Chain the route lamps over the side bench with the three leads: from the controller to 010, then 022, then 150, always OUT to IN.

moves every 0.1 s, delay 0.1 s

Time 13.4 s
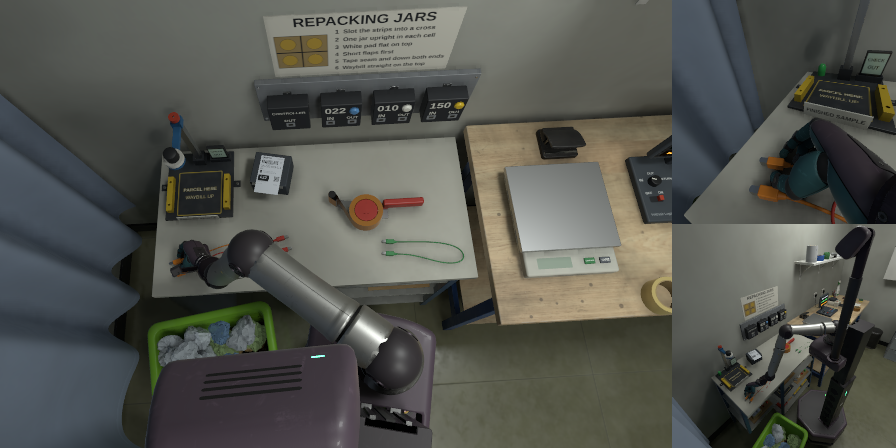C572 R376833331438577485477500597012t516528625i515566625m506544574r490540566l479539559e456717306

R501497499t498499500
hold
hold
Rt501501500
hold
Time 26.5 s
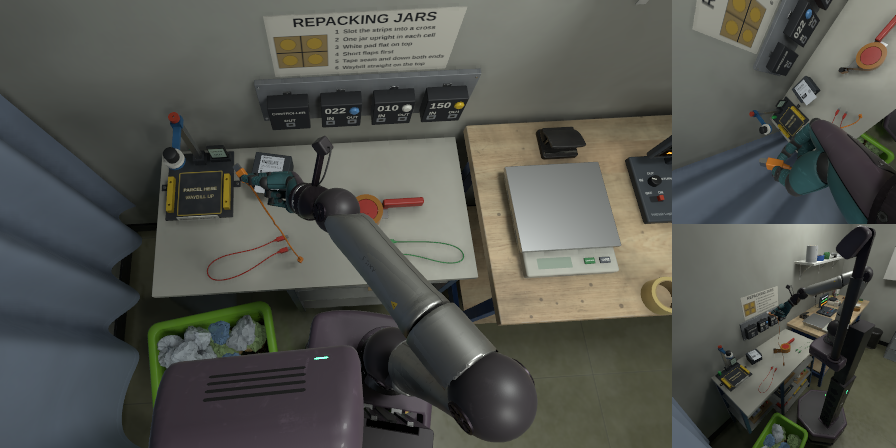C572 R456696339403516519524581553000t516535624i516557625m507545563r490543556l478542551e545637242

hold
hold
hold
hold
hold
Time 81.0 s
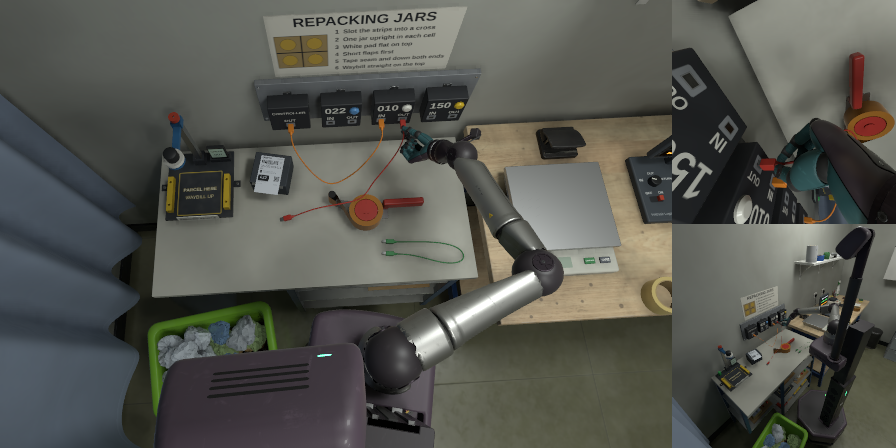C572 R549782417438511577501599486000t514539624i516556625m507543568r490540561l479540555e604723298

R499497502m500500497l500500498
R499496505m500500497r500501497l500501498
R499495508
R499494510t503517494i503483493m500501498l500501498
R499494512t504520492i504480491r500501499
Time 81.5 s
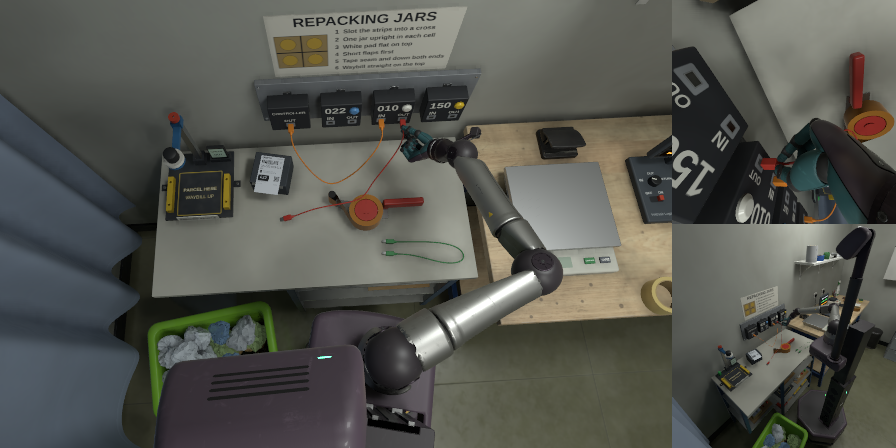C572 R549781417437512577501599486000t513540624i516557626m507544564r490541557l478541552e603723298

R499494513t505523490i505476489
Rt505525489i505473487m500501499r500501499
Rt505527487i506470485r500501499
Rt506528486i507468484
Rr499501499
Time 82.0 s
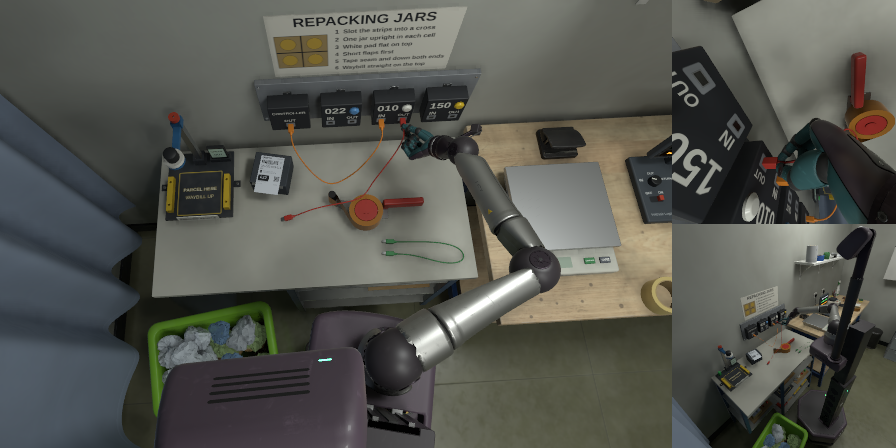C572 R549781419437513577501599485000t513542623i516558626m507545563r490542556l478542551e602723300

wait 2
R498496505t506525488i506470485r500501500
R498496502t504511495i503483493m500498503r500499502l501499503
R498496500t503491500i501502498m500497506r500498506l501498507
R499496499t502481501i499511499m499499510r500498509l500498505
R499496499t502479502i499512500r500499507l500499503
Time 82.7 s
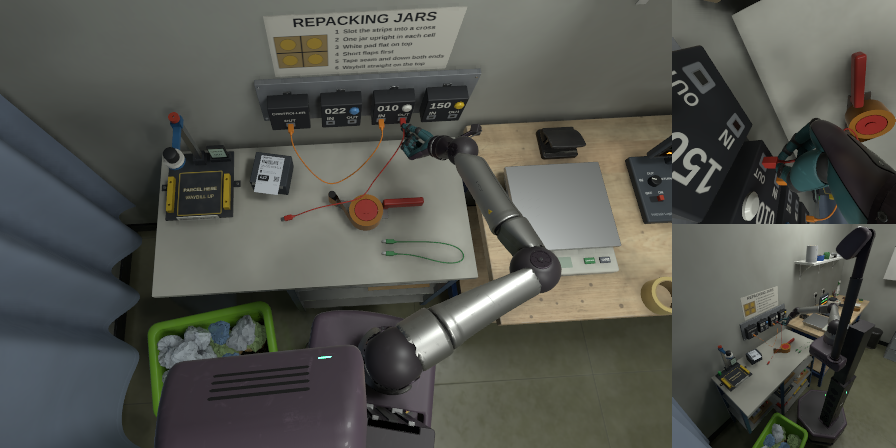C572 R549780419437512577501599485001t515536623i516562625m507543569r490541561l479540556e603723300

Ri499511500m499501505l500500502
R500500497t500495500i500505500m500500502r500500502
R502502496i500501500
R507504495i500498501m500500501l501500502
R512504494501499500500
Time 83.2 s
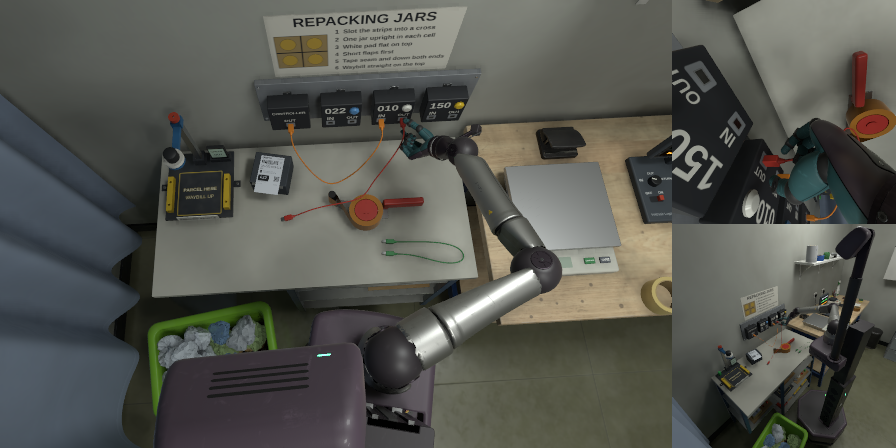C572 R549780418438511577501599486020t515523624i515572625m506543574r490540566l478539558e603723299

R517497489502498498500i500498500
R519488483503496497500
R515475474505492493500
R509467467508488491500
R497469465511484488500
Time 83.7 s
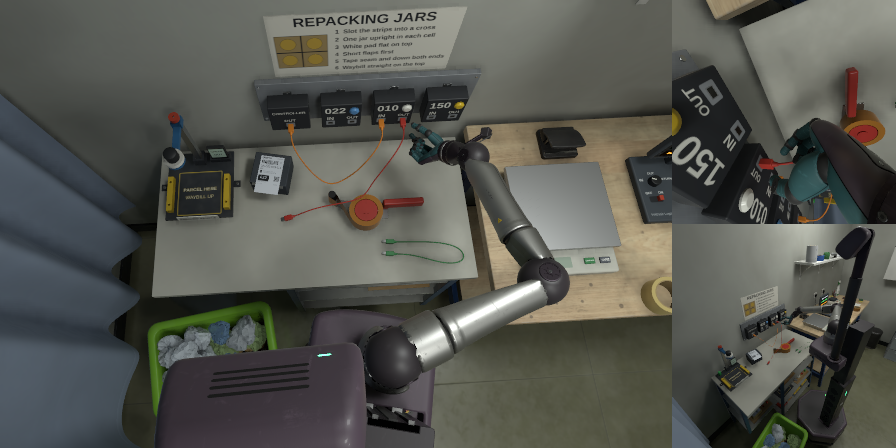C572 R555777413434511575505599490019t515523624i515570625m506544574r490540566l479539559e606723293

R485478466513481485500
R471492470515478483500
R462503475516476481500e502493494
R455511477517475479500e499494502
R452514479518474479500e497496508
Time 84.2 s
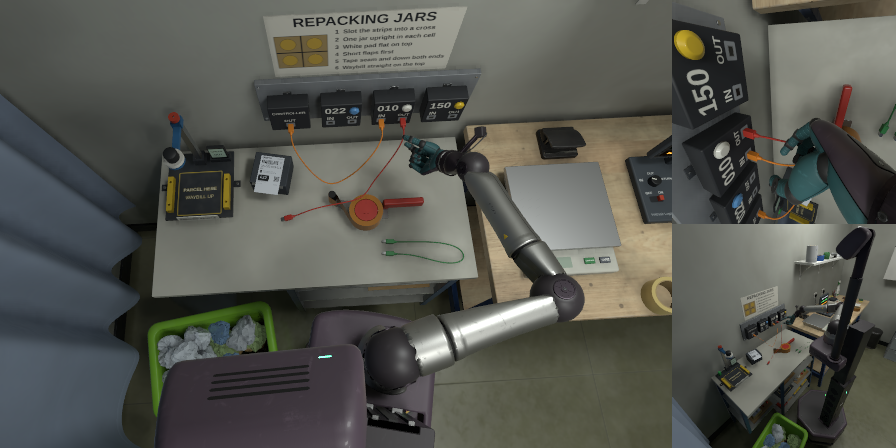C572 R547772401420515557526596511019t515523624i515570625m506544574r490540566l479539559e610719284

R450515479518474479500
R449515479518473479500
R449515478518473479500
R449515478518473478500
R449515478518473479500
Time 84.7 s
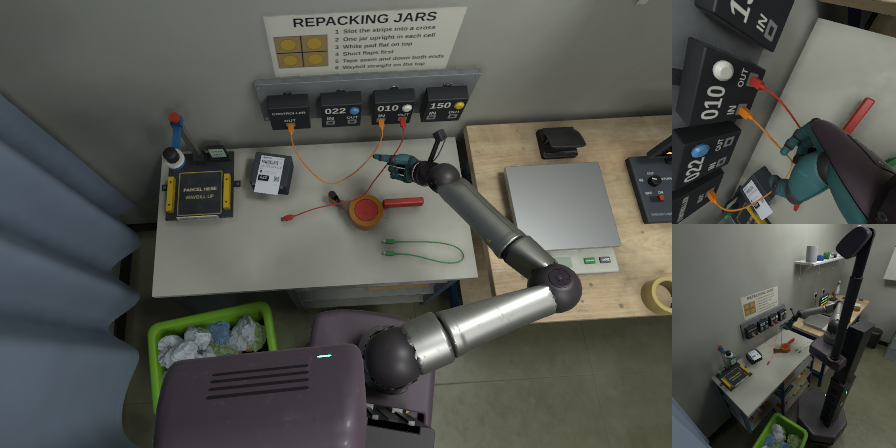C572 R528778392410529532541580544019t515523624i515570625m506544574r490540566l479539559e608717289

R449514479518474479500
R449516479518474479500
R448517479518474479500
R446522478518473479500e482507531
R444526478518473479500e482526531
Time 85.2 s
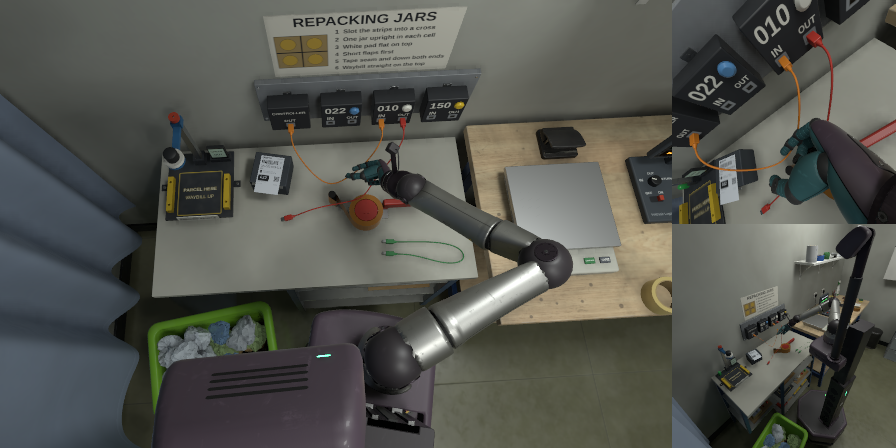C572 R509785384414549510539553575019t515523624i515570625m506544574r490540566l479539559e602710299

R443532479519474479500
R441536479519474479500
R440539480519474479500
R440540479519474479500e462539539
R443541480518475479500e460536537
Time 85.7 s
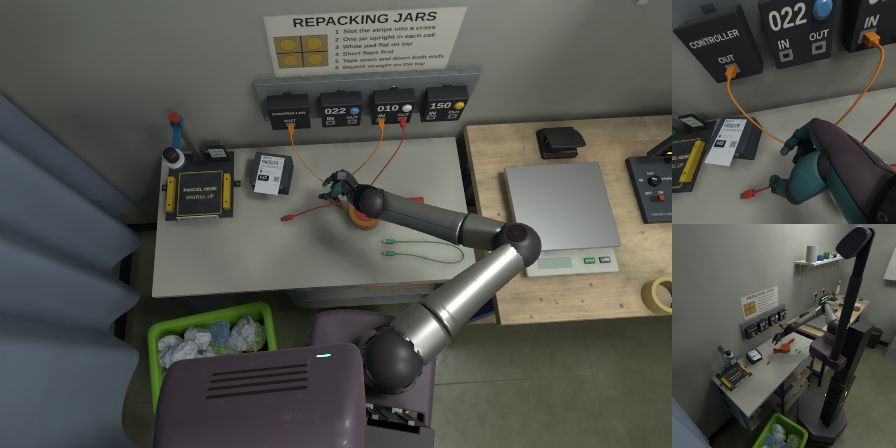C572 R487799376429571496520525595019t515523624i515570625m506544574r490540566l479539559e594722312

R448541482517477481500e459532534
R457540485514480484500e462529528
R467539488512484487500e467527521
R478532492508488490500e475522514
R486524495506492493500e483516509
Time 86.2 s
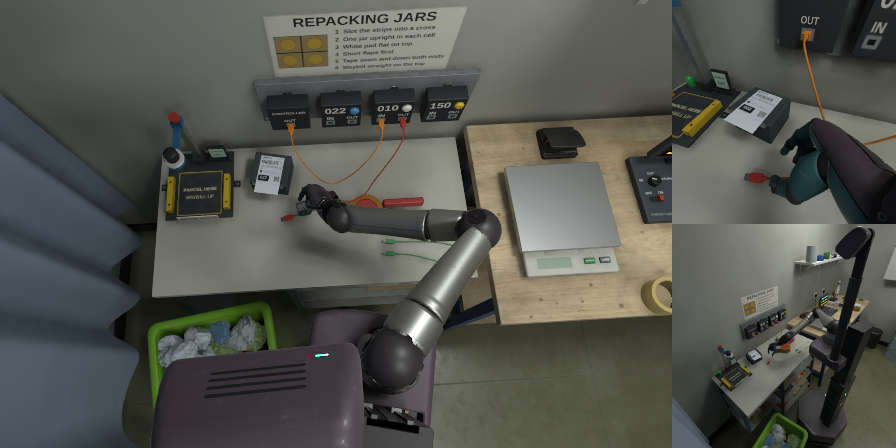C572 R470815370449586495495503600019t515523624i515570625m506544574r490540566l479539559e579734324

R493514497
R497507498
hold
hold
hold
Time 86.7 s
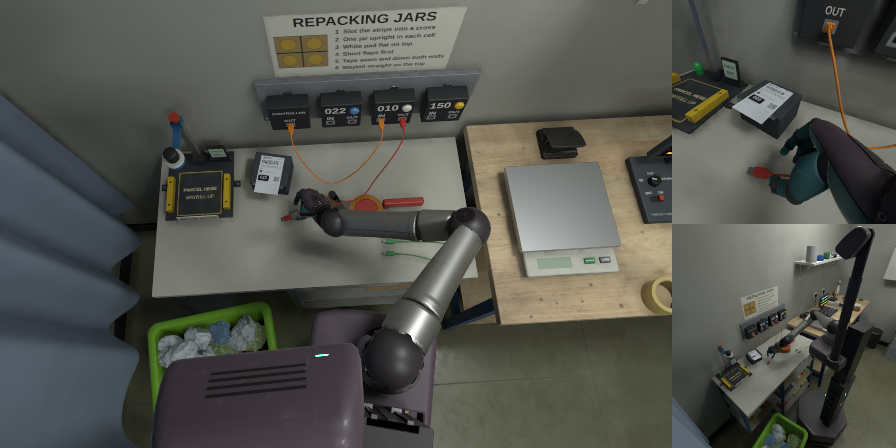C572 R468821369453588495490500600019t515523624i515570625m506544574r490540566l479539559e575738327

hold
hold
R501499499
R502499499
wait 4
R498501498500500499500
R494504497500501498500
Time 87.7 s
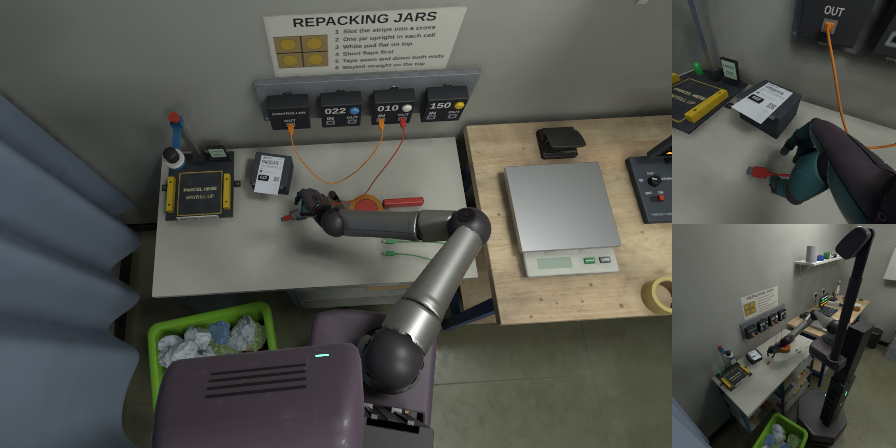C572 R468820369453588495490500600019t515523624i515570625m506544574r490540566l479539559e575738327

R489509495501501496500
R484513494501502494500
R483516494501502493500
R484517494501502494500
R488514495
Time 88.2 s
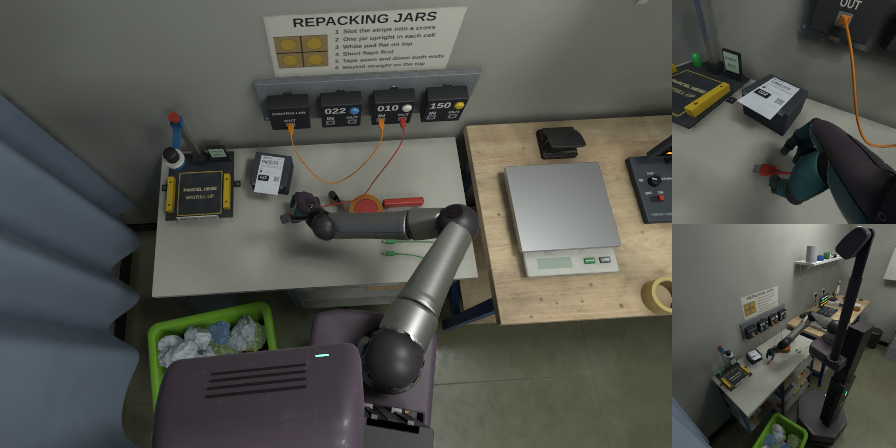C572 R463825368459591497492500600019t515523624i515570625m506544574r490540566l479539559e569740330

R493511497
R497506498500500499500
hold
hold
hold
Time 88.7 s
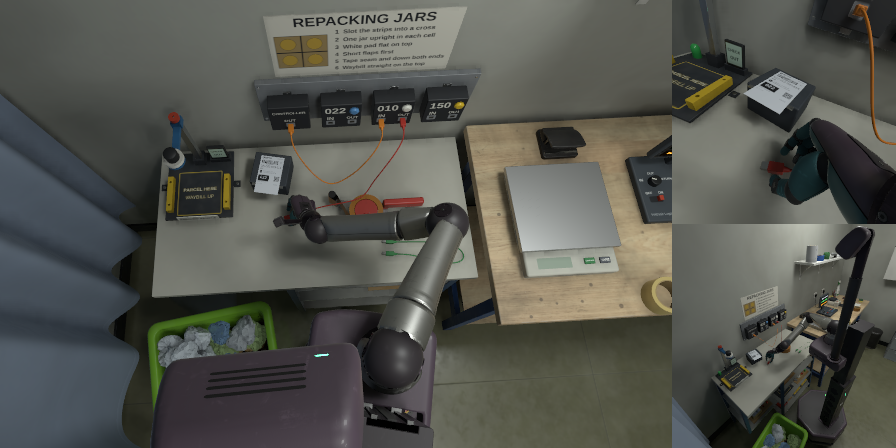C572 R461828367461592497493500600019t515523624i515570625m506544574r490540566l479539559e565743331

R501502499500500502500t500503500i500497500
R501504499500499504500t501508499i501491498m500500499r500500499l500500499
R502508499500498505500t500503500i500498500m501500500r500499500l500499500e509514491
R502510500500498506500t500510498i501489497m500500499r500500499l500500499
R502510499t499497501i499503501m500500501r500500501l500500501
R501508500t501507498i501492498m500500499r500501499l500500499
